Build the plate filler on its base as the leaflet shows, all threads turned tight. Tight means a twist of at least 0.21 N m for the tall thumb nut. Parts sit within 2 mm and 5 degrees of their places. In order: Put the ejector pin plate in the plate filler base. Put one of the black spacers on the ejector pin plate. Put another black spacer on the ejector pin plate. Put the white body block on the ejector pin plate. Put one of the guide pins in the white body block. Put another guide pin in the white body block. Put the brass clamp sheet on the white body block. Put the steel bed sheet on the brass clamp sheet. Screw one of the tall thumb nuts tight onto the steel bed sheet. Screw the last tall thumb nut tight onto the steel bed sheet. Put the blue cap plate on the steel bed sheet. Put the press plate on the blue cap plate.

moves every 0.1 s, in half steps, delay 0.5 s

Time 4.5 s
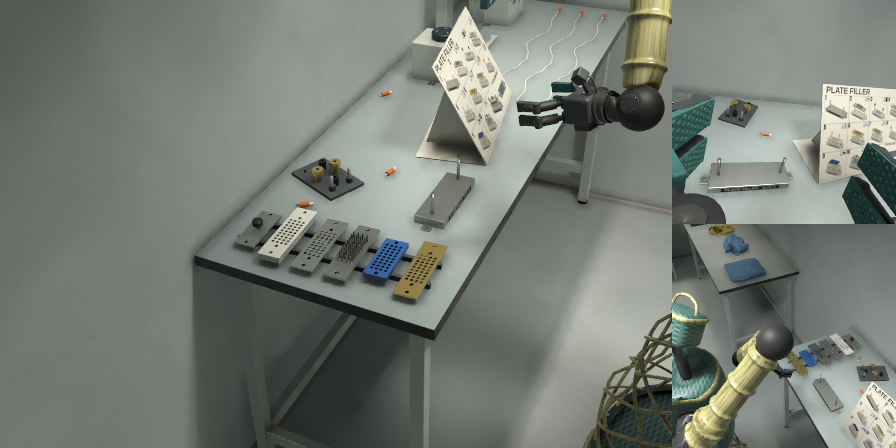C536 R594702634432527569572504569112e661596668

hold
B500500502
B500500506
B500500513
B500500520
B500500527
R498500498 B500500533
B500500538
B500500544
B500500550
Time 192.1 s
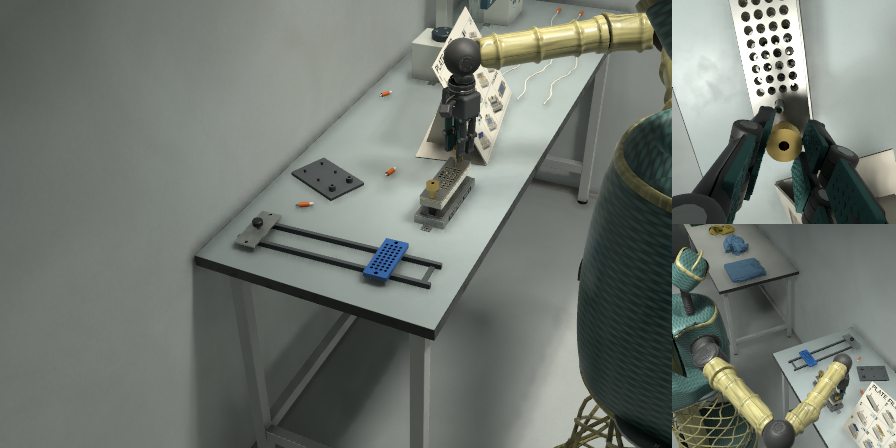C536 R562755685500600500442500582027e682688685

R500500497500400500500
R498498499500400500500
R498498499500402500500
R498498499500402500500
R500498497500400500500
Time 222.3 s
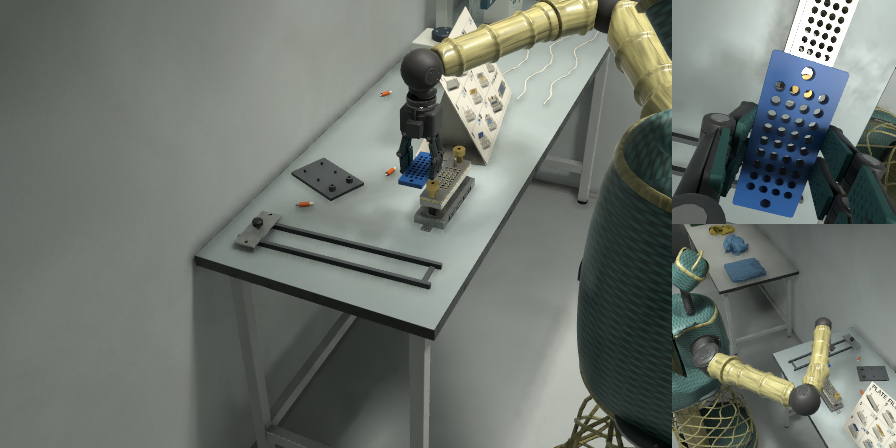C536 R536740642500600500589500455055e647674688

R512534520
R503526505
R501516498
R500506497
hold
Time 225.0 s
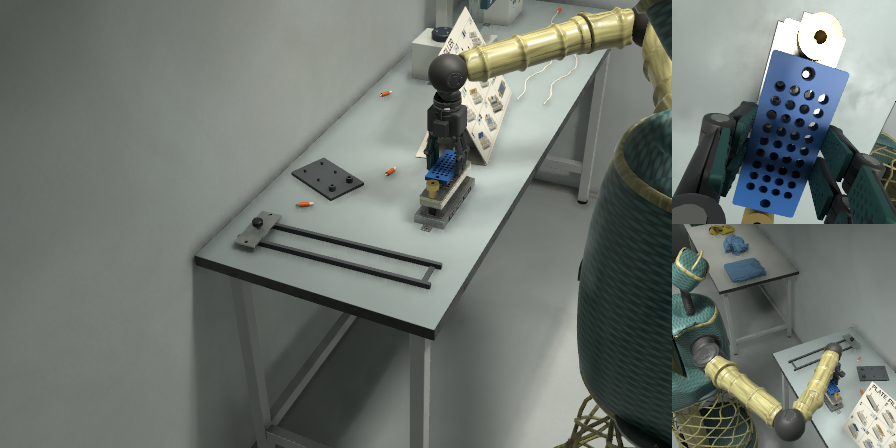C536 R552756666501600500588499453055e669684688

R498508499
R500510500
R500510500
R501508498
R500508497
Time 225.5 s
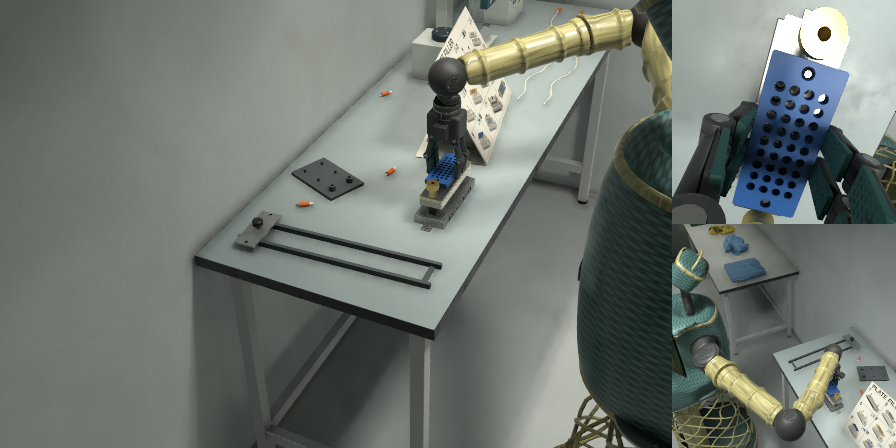C536 R552759666501600500588499453055e668685688

R500508497
hold
R500502500
hold
hold
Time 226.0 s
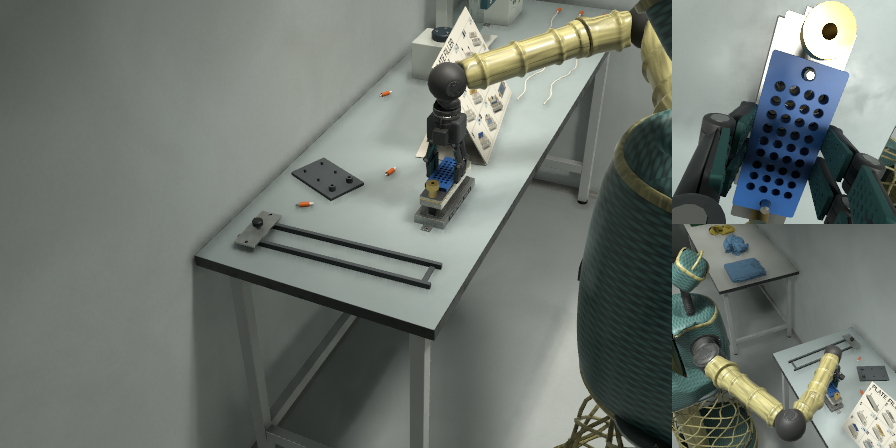C536 R552761666501600500588499453055e668685688

R500500497500500500500
R500500497500500500510
hold
hold
R500500500
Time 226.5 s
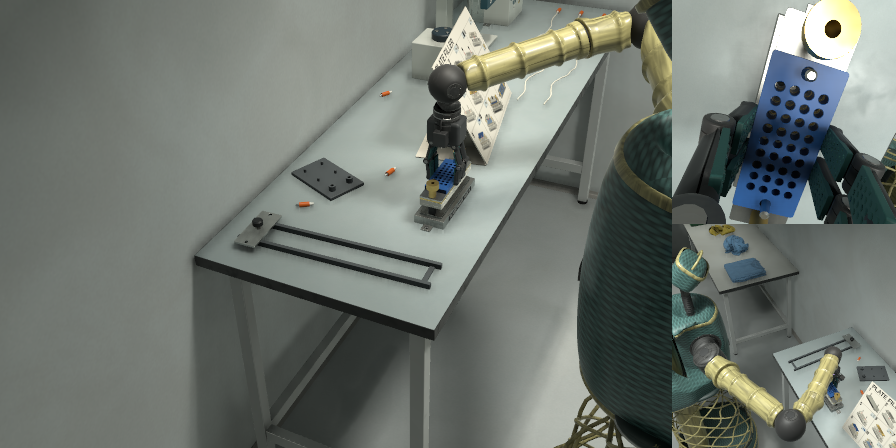C536 R552762666501600500588499453055e668685688

R500490500
R500474500
R497456498e503500500
R495442496502500501500e501492498
R479436494503500505500e493484499
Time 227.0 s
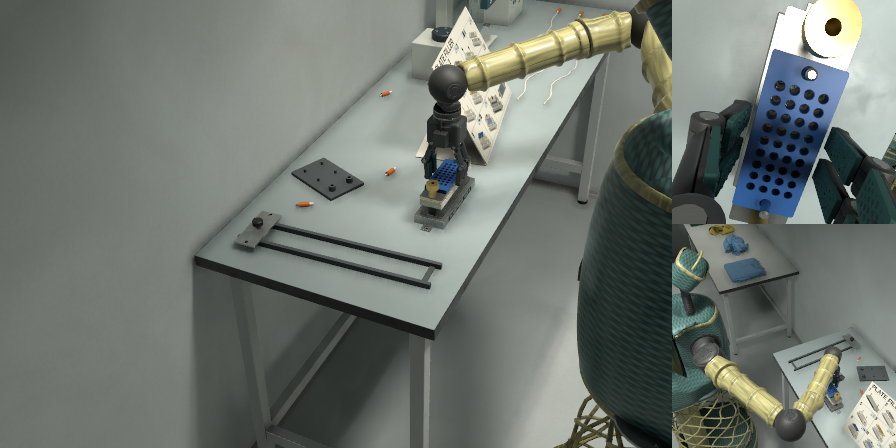C536 R552762666501600500588499453066e668685688

R456438491509500512500
R433452485511500519500
R412464482514498524500
R401474481518498529500
R396482477519498530500e438488502
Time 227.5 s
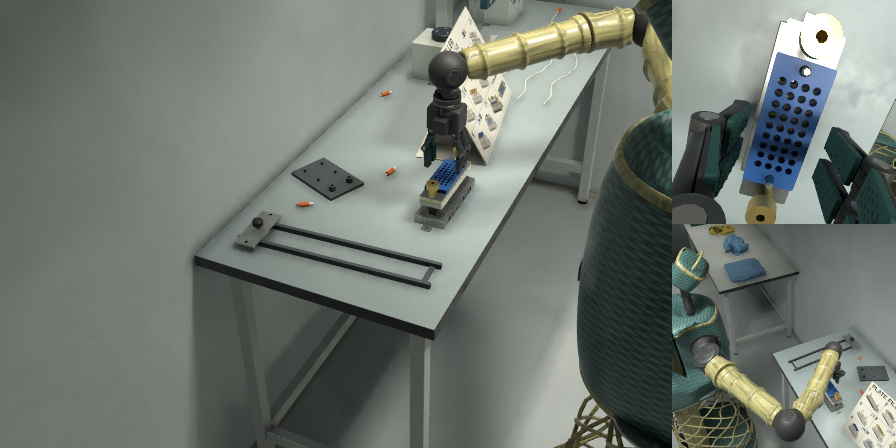C536 R551752666499600501588501453066e669684688

R396490477518498529500
R396494477516498528500
R396494480516500525500
R398496478512500520500e418494494
R397500475507498513500e411500491
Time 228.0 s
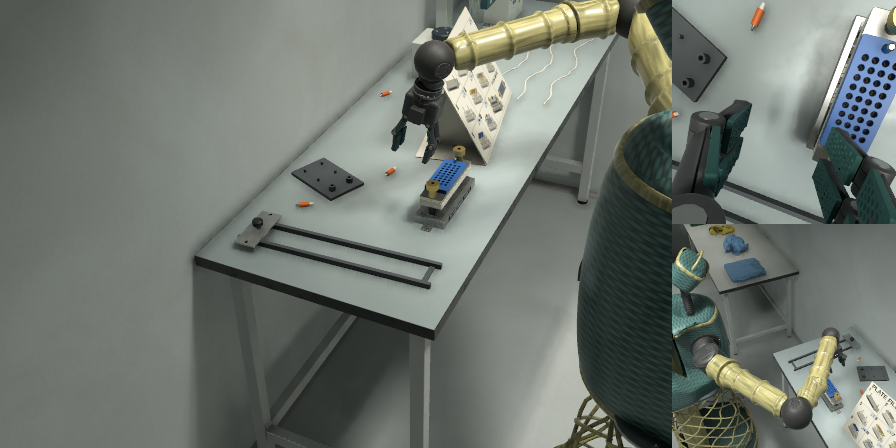C536 R529741662479597513586525455066e658678688

R396502477
R398506478498500499500
R399512477496500492500e390492472
R400518475491500485500e385498465
R402524476488498480500e384504460
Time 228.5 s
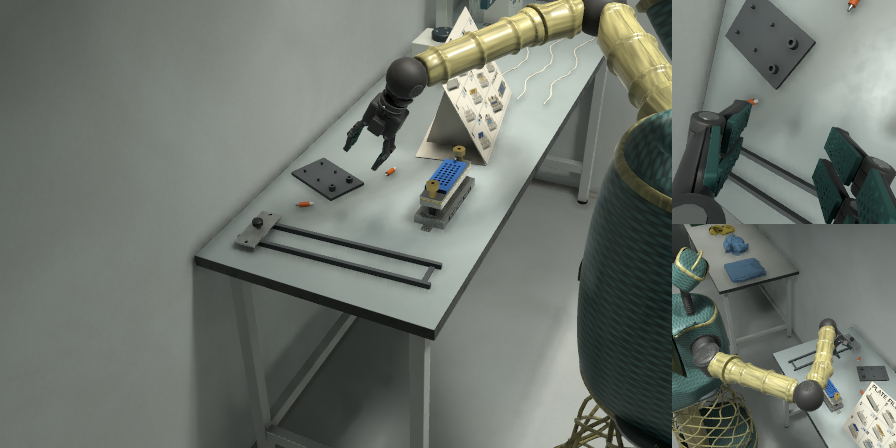C536 R501739656460588525579547461066e638675687

R403526477486498476500e382512453
R403530477484498475500e378520445
R405536476484498475500e377526436
R409542477485500473500e379536428
R419548480487500477500e392540428
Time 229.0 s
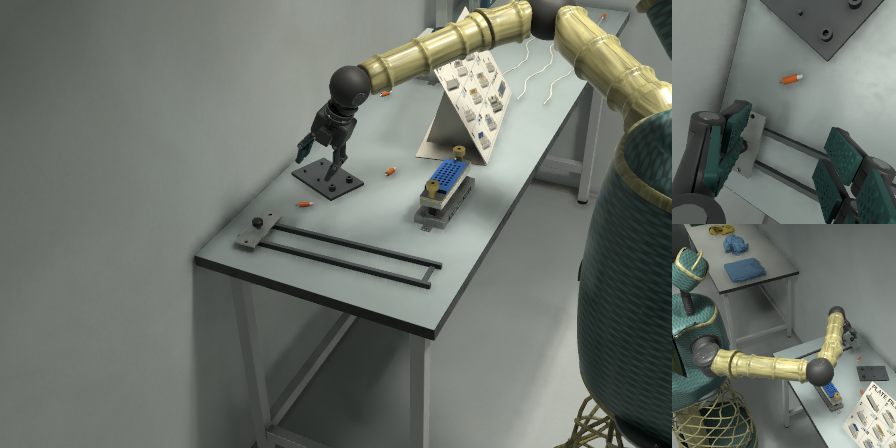C536 R474742650466592521582539459066e608673680

R431554484489498481500e405546430
R450552489493500487500e428546443
R472548493498500493500
R488536499500500497500
R497522500
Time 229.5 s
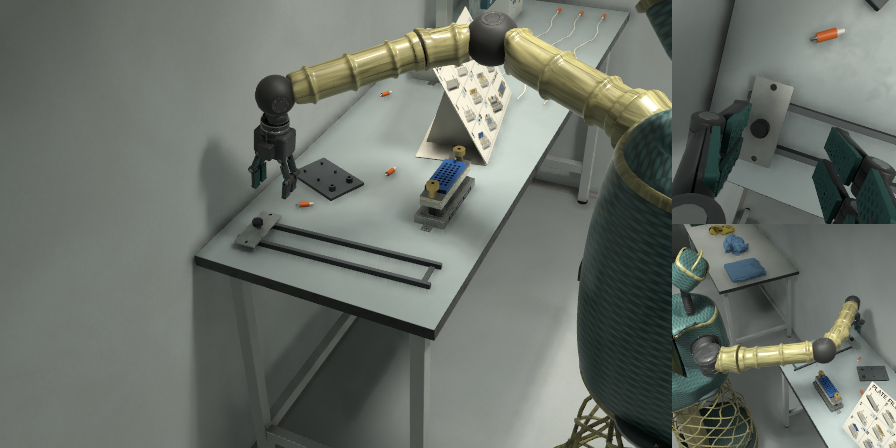C536 R448752645490599506589511456066e575679664

R500512500
R500504500
hold
hold
hold
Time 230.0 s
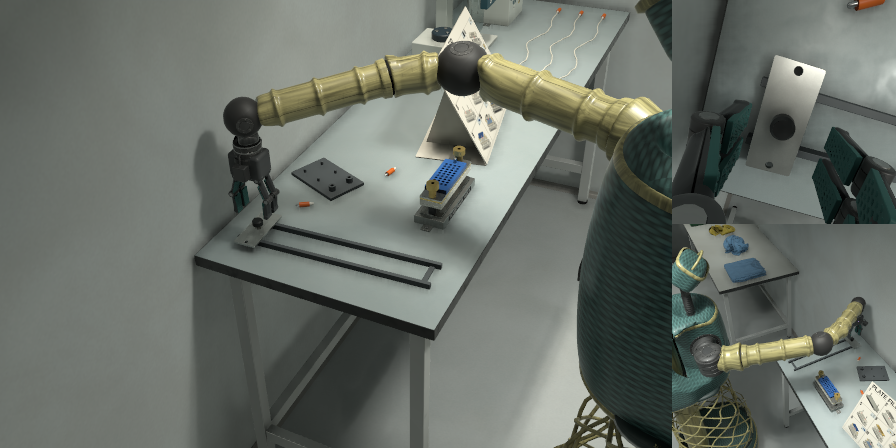C536 R439765642500600500590500456066e558689651

hold
R498514499
R498528499
R498536499
R500534500
R501530498e502522501
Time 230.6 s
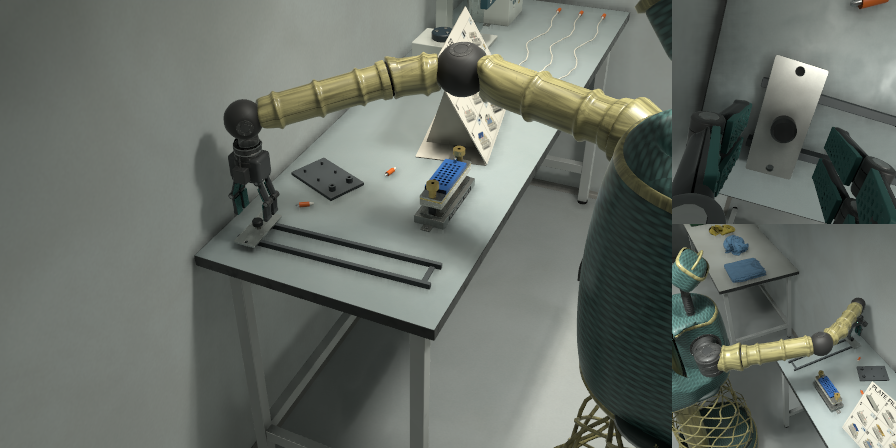C536 R439765642500600501590501456066e558689651

R501528498
R500522500
R498516499
hold
hold
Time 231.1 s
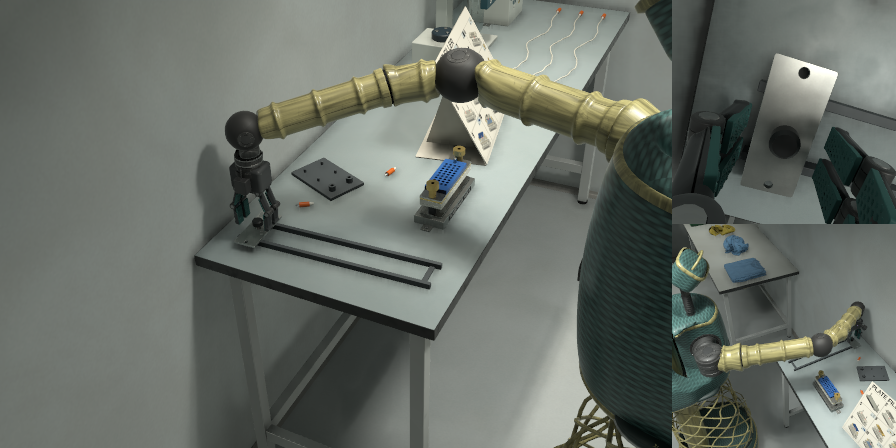C536 R439773643500600501590500456066e557693650

R500498500500500500481
hold
hold
hold
hold
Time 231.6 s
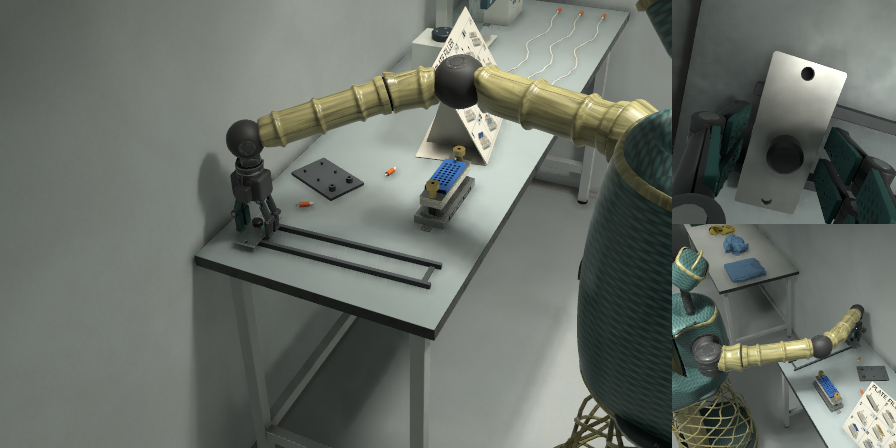C536 R438777642500600501590500456066e556696650

hold
R501482498
R501460498
R509434502e513470513
R520418503
R544414509
R567420515e565452553
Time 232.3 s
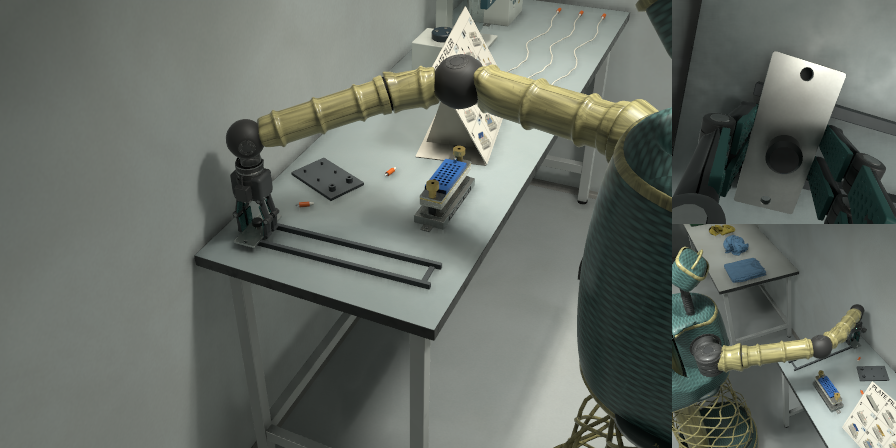C536 R439777643500600501590500456056e556696650

R585434518
R592446522498502499500
R600456522e591472559
R604462520e594480556
R605468522498502499500e597480551
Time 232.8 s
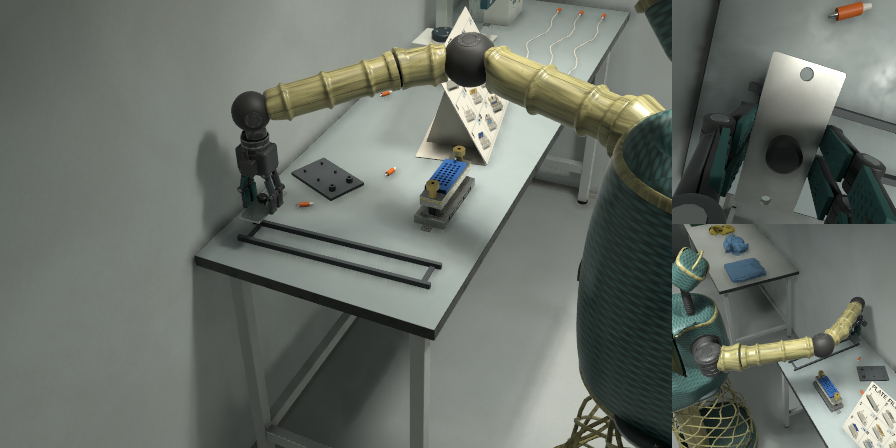C536 R445759644499600501590501456056e562686655

R607472523e598484547
R607476523e599490542
R605480522e600494538
R607482523500502497500e601498533
R607486523e602500529
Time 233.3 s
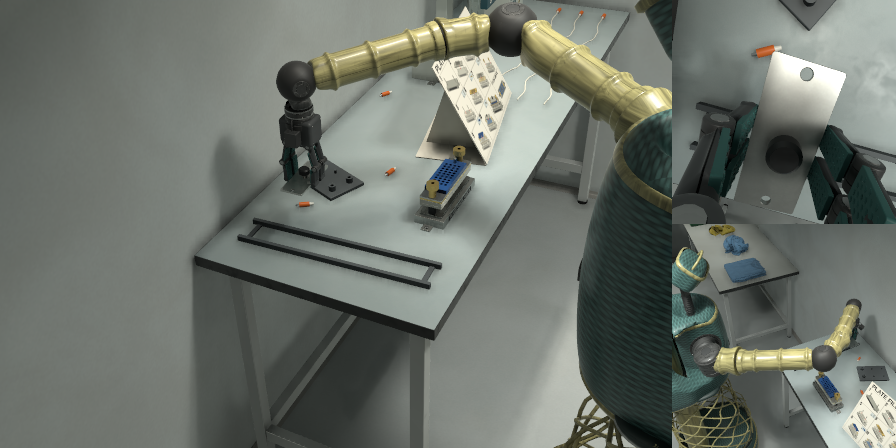C536 R471746649499600501590501456056e586677671

R608490521e603502525
R608494521e610508522
R610498522498502499500e610514518
R610502522e610518512
R608506521e611522508
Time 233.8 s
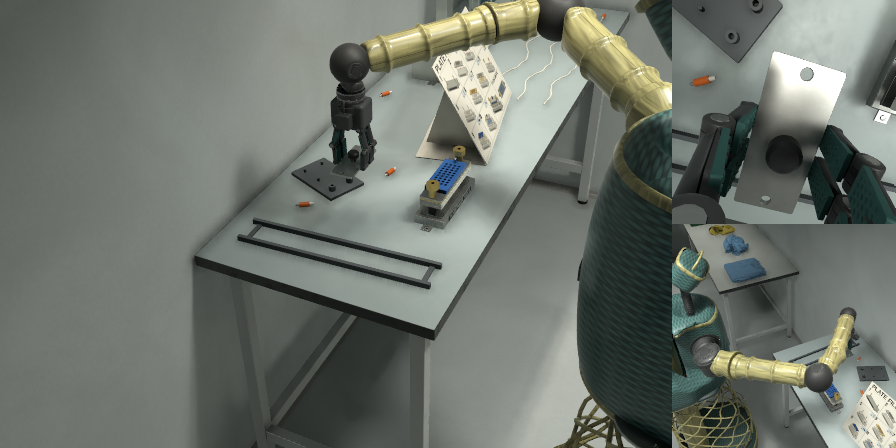C536 R500741655499600501589501454056e614674683

R605510522500502497500e609526504
R598516521
R588524518
R561530513
R535532507
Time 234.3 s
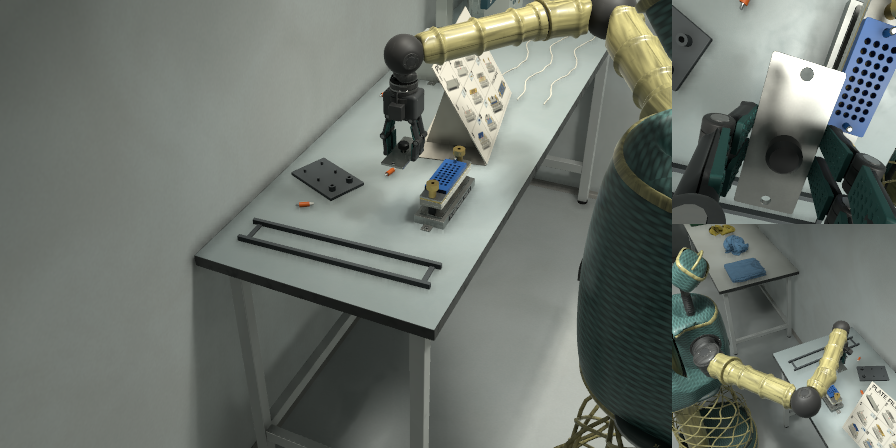C536 R529741661499600500589501453056e644677688

R514526501
R503516500
R500506497
hold
hold
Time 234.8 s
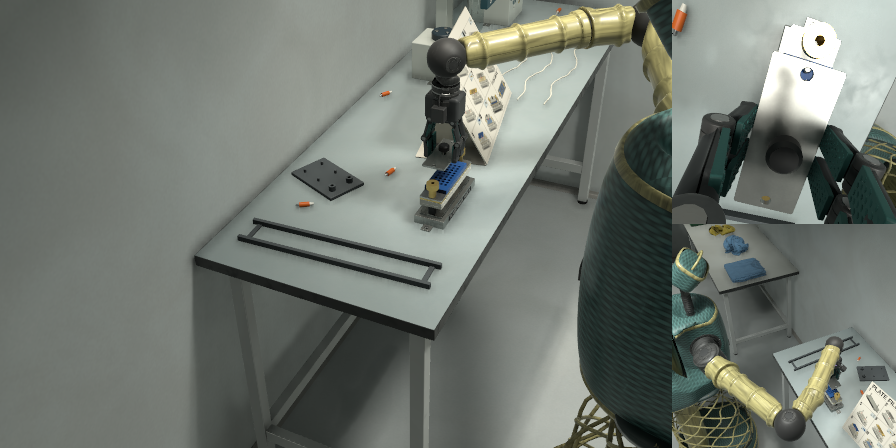C536 R551747666500600500588500453056e668684688

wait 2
R498500499
R498504499503502500500
R501506498
R501506498
R501504498
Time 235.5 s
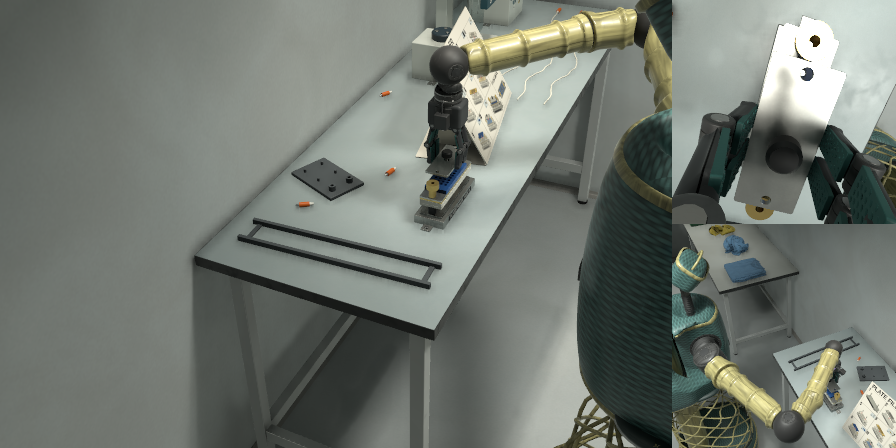C536 R552751666500600500588500453056e670685688

R498504499
R498502499
R500502497
R500504497
R501506498
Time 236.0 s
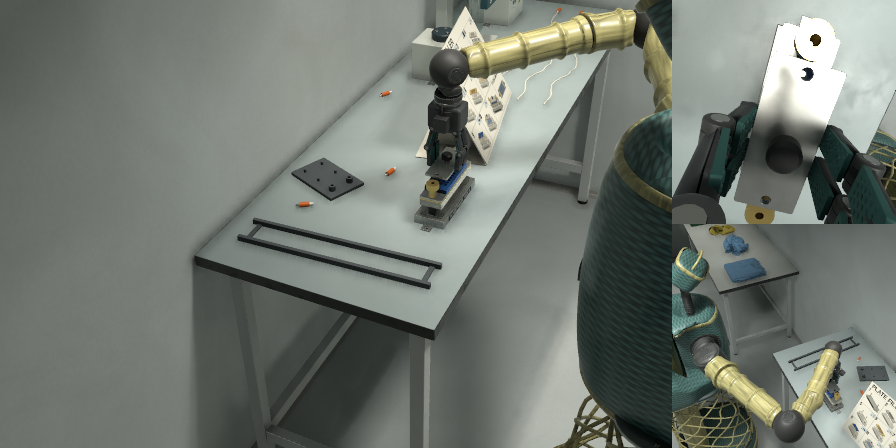C536 R552753666500600501588500452056e670685688

R500506500
R498504499
R500504497
R500504497
R501504498
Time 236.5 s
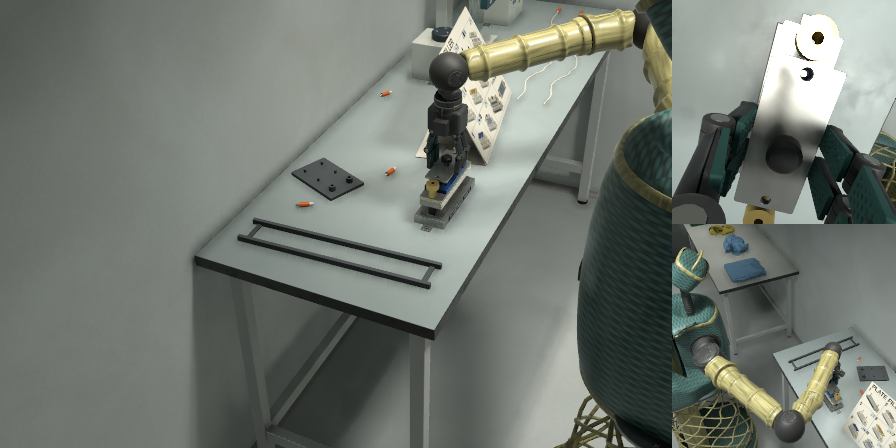C536 R552755666500600501588500452056e669686688

R500506500
R498506499
R500506497
R500506497
R500504497
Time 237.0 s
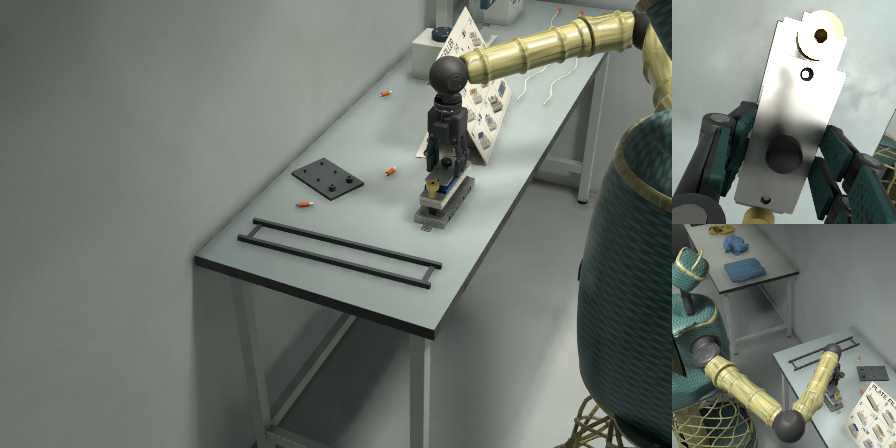C536 R552757666500600501588500452056e669686688

R498502499
hold
hold
hold
R501500498500500500510
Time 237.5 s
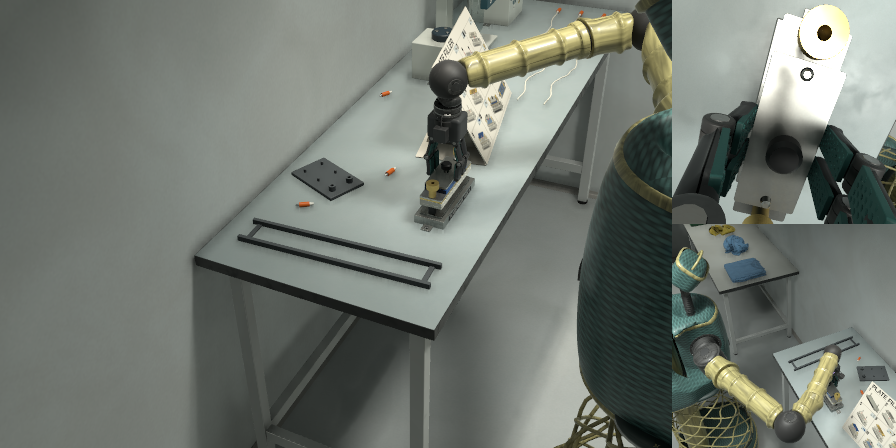C536 R552759666500600501588500452056e669687688

hold
hold
hold
R498492499
R500478500
R501458498e506498499
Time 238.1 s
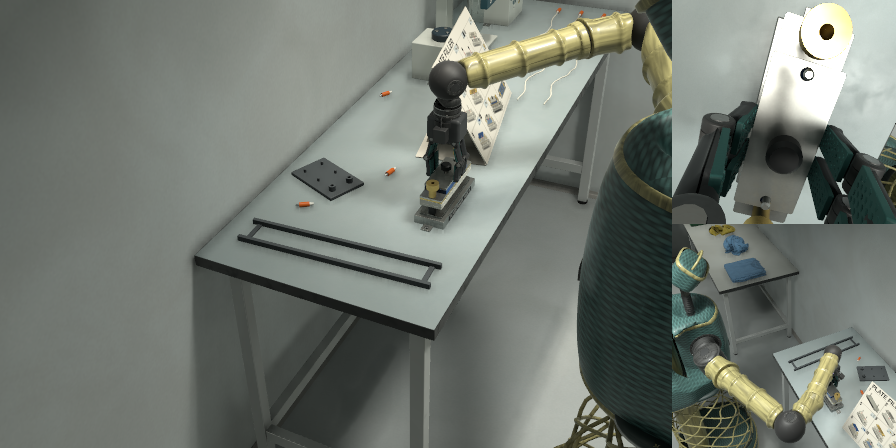C536 R552760666500600500588500452057e669687688

R501436498502500501500
R504424501505500504500
R513422503509500507500
R522432504515500510500
R527446508520500513500
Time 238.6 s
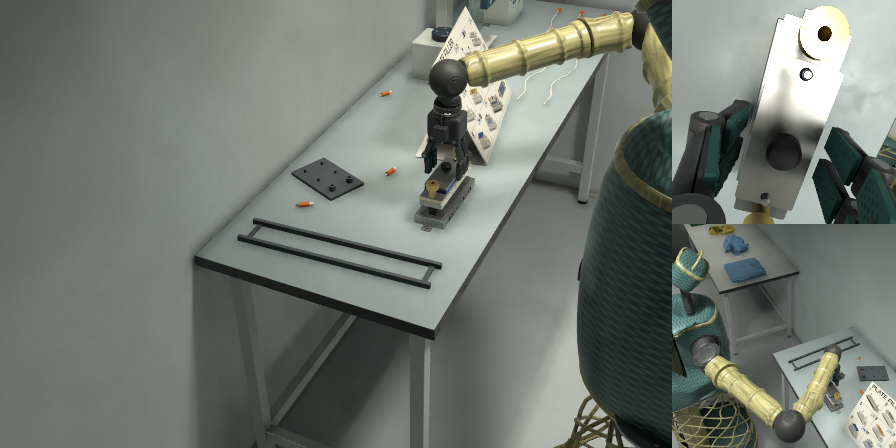C536 R552757667500600501588500452066e670686688

R530460511522500517500
R536470513525500520500
R537474511526500518500
R532476508525500517500
R525482507519500515500
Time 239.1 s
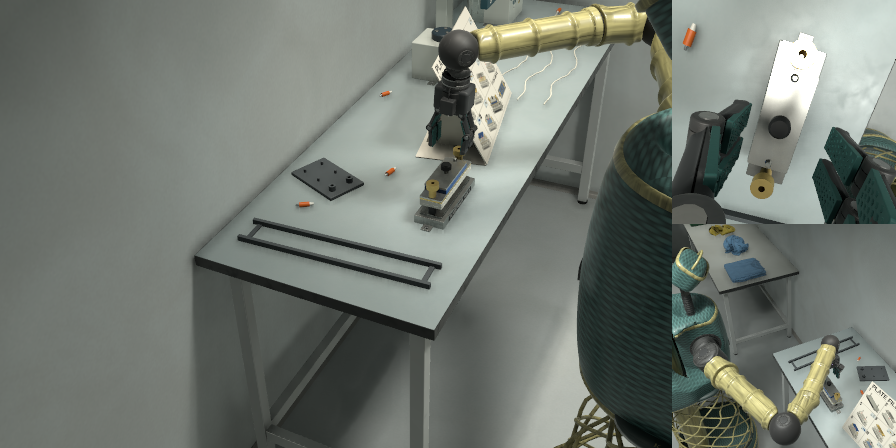C536 R555739667495600508587508452066e676684687

R519486508514500511500
R513490506512500507500
R509494502508500503500
R503496500503500502500
R501498498
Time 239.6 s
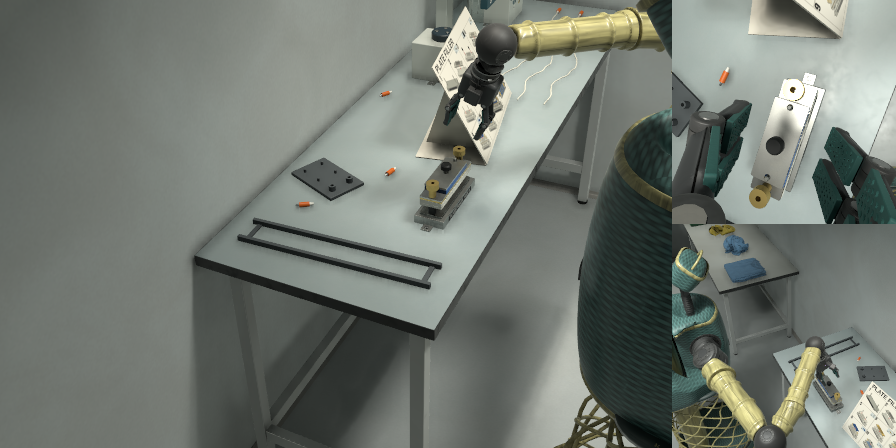C536 R564731670478593530584533457066e692689682

hold
hold
hold
hold
hold
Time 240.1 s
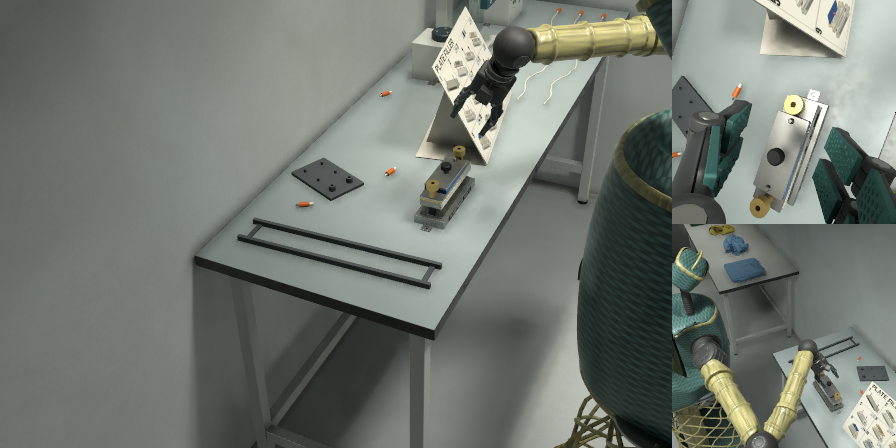C536 R567728672472588538581543461066e699692680

hold
hold
hold
hold
hold
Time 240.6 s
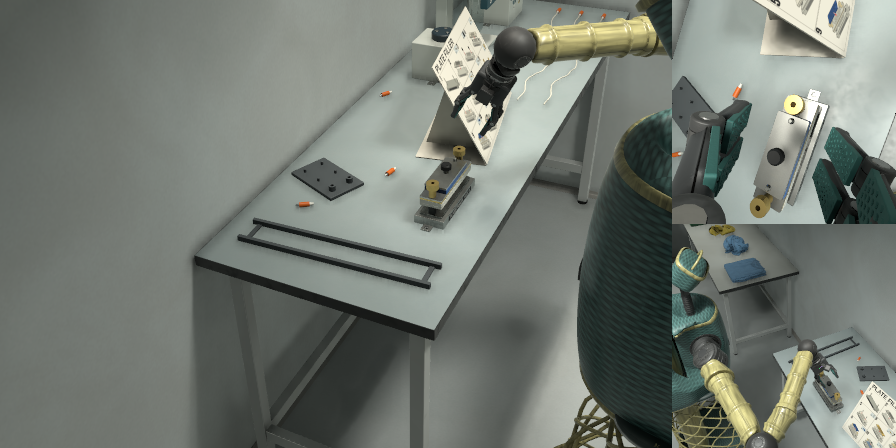C536 R567728672472588538581543461066e699692680

hold
hold
hold
